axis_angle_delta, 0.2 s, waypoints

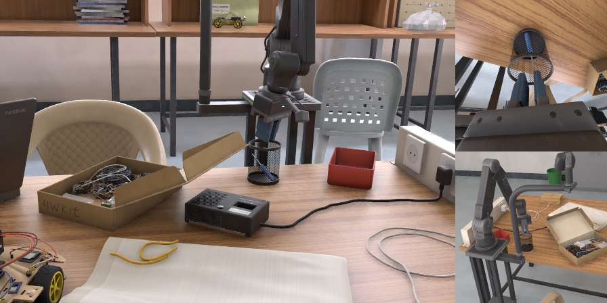R 255 -119 873, -18 -13 -97, 57 -82 0, 13. Camera 1523 -513 1249, -93 22 -31, 22 98 3

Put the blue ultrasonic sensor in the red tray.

position: -0.2 -1.0 1.6; gripper: 5.2
